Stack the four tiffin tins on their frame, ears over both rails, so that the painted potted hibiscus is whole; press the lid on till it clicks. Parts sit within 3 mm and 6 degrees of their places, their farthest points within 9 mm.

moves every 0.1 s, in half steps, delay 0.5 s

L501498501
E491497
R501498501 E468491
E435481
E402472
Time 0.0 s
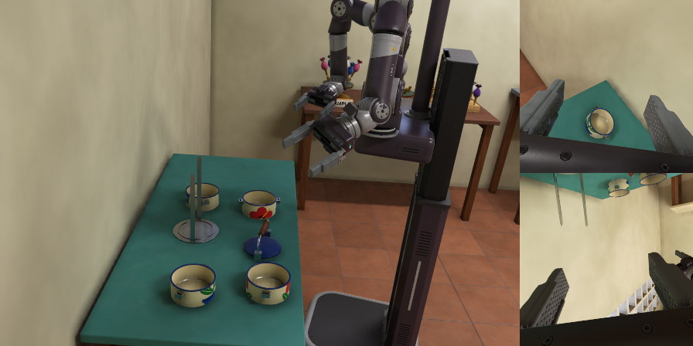C525 R549638670443529423581507442094e581552717 L526616513419540457443466575094e583531569

E377464
E365461
E366461
E382466
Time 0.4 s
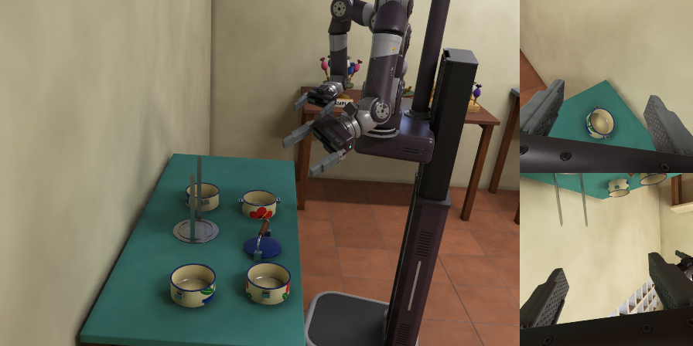C525 R549638670443529423581507442094e581552717 L526616513419540457443466575094e583531569

E411474
E447485
hold
hold
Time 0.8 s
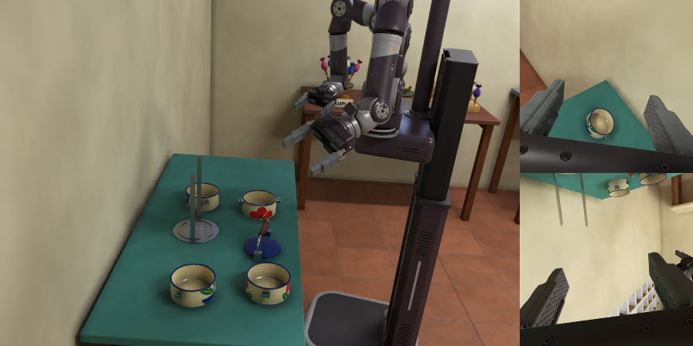C525 R549638670443529423581507442094e581552717 L526616513419540457443466575094e583531569

hold
hold
hold
hold
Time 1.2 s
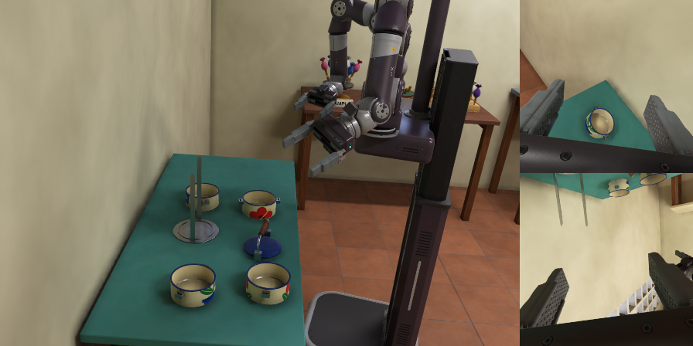C525 R549638670443529423581507442094e581552717 L526616513419540457443466575094e583531569

B500501501
B501509506
B503522516
B504537527
B504548535
B505557541
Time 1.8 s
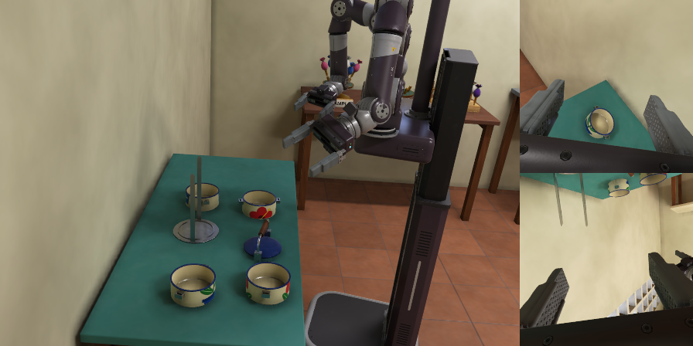C525 R549638670443529423581507442094e581552717 L526616513419540457443466575094e583531569

B505560543
B505558542
B504553539
B504543532
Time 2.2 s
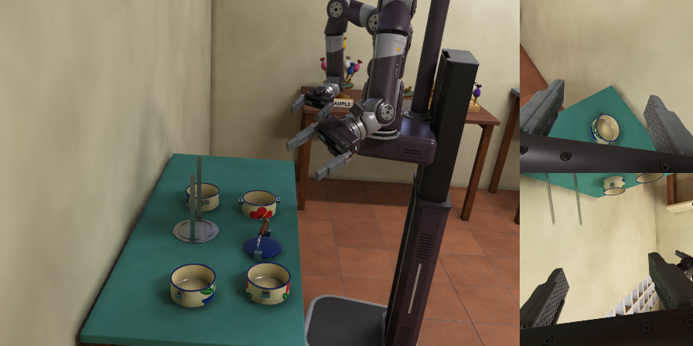C525 R545638661446529421584507446094e574551707 L528615503421540453440466572094e583531559

B503531523
B502516512
hold
hold
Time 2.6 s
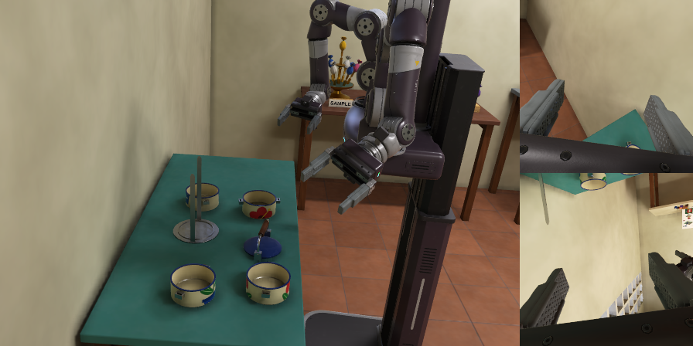C525 R533638626457530415590507457094e556552678 L536617467428540444431466564094e584531532

L502496506
hold
hold
hold
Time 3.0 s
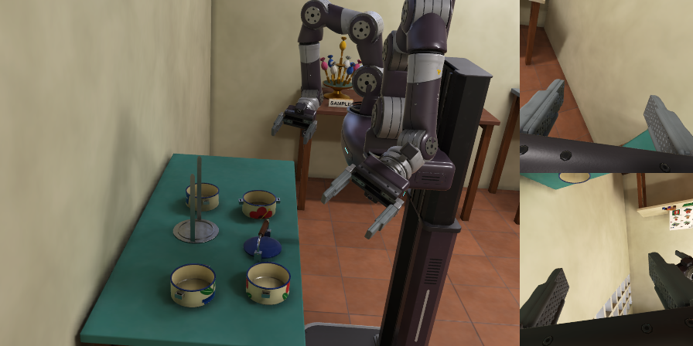C525 R529638606463530412593507464094e548552660 L543617448432540439427466559094e586531517

hold
hold
hold
R500500502500500502460
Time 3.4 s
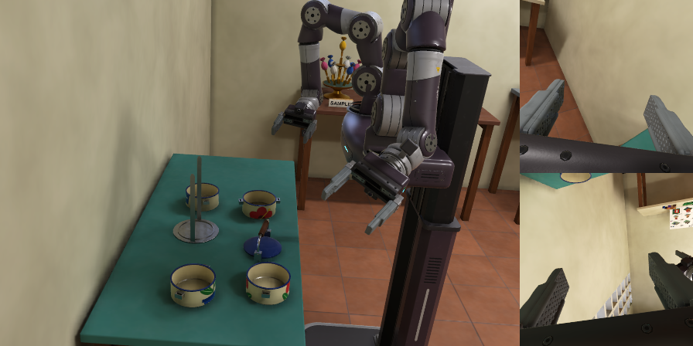C525 R529638608463529412593507463094e548552660 L543616450432540439427466559094e586531517

R496504502504498508460
R494508506509494514460
R490512510513492523500
R485514511515492527500
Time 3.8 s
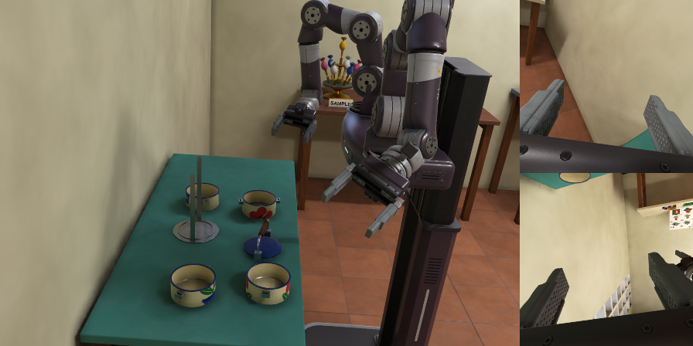C525 R529638607463529412593507463094e548552660 L543616449432540439427466559094e586531517

R485516511517490529460
R485516513519488531487
R483516513519488531500
R483516511519490531500
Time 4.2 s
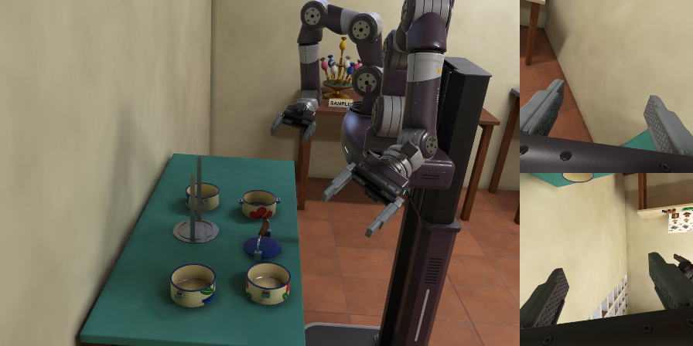C525 R528639608463530412593513466094e548552660 L543616449432540439427466559094e586531517

R485516511519490531500
R483516513519488533500
R483516513519488531500
R483518513519488531500
